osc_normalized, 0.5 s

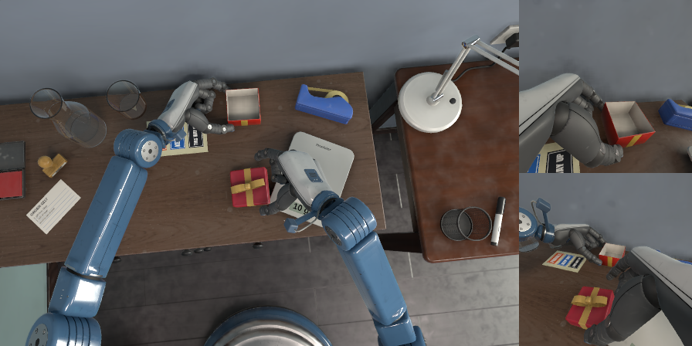R 721 -132 77, 7 56 -82, 99 -12 0, 78, tips 21 -1 177, 21 134 179, 9 62 105, -14 57 93, -30 55 84. L 943 -82 26, -10 -75 -66, -99 14 0, 54, tips 21 -16 176, 22 -119 178, 9 -63 89, -15 -60 80, -31 -59 72. Camera 587 -93 1069, 16 -4 -99, -22 -98 0

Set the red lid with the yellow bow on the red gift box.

[-0.011, -0.005, -0.017, 0.000, 0.000, 0.000, -0.14, 0.000, 0.000, 0.000, 0.000, 0.000, 0.000, 0.000, 0.000, 0.000, 0.000, 0.000, 0.000, 0.000, 0.000, 0.000, 0.000, 0.000, 0.000, 0.000, 0.000, 0.000, 0.43, 0.000, 0.000, 0.000, 0.000, 0.000, 0.000, 0.000, 0.000, 0.000, 0.000, 0.000, 0.000, 0.000, 0.000, 0.000]
